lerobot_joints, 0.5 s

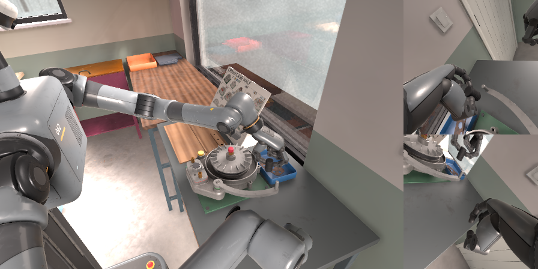R joints 5 69 -13 109 68 -54 -2, 553 -379 132, -1 -2 -100, 91 42 -1, 7, tips 17 30 107, 25 63 109, 6 44 75, -13 41 66. L joints 64 8 -50 66 41 -63 24, 671 -139 189, 0 -3 -100, -80 61 -2, 8, tips 17 -29 107, 25 -62 108, 6 -44 65, -13 -41 59. Torso joints 761. Base. Camera 312 -575 702, 24 78 -58, 93 -35 -8
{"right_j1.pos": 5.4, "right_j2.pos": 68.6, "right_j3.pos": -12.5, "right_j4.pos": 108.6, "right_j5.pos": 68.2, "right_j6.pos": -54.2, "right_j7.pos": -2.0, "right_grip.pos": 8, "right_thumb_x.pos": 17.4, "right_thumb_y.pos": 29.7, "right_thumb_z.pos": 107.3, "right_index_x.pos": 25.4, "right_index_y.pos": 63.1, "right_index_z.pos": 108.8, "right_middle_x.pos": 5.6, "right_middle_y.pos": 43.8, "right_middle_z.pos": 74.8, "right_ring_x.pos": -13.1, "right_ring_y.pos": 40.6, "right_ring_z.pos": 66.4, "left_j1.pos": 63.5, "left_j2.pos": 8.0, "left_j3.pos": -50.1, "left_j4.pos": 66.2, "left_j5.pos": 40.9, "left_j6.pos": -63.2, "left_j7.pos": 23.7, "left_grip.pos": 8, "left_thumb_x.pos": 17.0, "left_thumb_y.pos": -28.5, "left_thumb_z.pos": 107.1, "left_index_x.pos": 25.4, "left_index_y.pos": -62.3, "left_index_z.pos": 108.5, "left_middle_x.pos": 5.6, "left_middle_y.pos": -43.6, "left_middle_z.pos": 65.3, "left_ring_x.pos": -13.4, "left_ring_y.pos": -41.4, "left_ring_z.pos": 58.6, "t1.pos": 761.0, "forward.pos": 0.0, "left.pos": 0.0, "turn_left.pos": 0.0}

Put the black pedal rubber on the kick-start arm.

{"right_j1.pos": 5.5, "right_j2.pos": 68.6, "right_j3.pos": -12.5, "right_j4.pos": 108.6, "right_j5.pos": 68.3, "right_j6.pos": -54.2, "right_j7.pos": -2.0, "right_grip.pos": 8, "right_thumb_x.pos": 17.5, "right_thumb_y.pos": 29.8, "right_thumb_z.pos": 107.3, "right_index_x.pos": 25.4, "right_index_y.pos": 63.5, "right_index_z.pos": 109.2, "right_middle_x.pos": 5.6, "right_middle_y.pos": 43.8, "right_middle_z.pos": 74.9, "right_ring_x.pos": -13.3, "right_ring_y.pos": 40.7, "right_ring_z.pos": 65.8, "left_j1.pos": 68.8, "left_j2.pos": 0.1, "left_j3.pos": -51.5, "left_j4.pos": 51.7, "left_j5.pos": 42.1, "left_j6.pos": -57.1, "left_j7.pos": 22.4, "left_grip.pos": 0, "left_thumb_x.pos": 18.1, "left_thumb_y.pos": -31.0, "left_thumb_z.pos": 106.2, "left_index_x.pos": 25.4, "left_index_y.pos": -58.5, "left_index_z.pos": 106.9, "left_middle_x.pos": 5.6, "left_middle_y.pos": -43.7, "left_middle_z.pos": 66.1, "left_ring_x.pos": -13.2, "left_ring_y.pos": -41.5, "left_ring_z.pos": 58.6, "t1.pos": 761.0, "forward.pos": 0.0, "left.pos": 0.0, "turn_left.pos": 0.0}
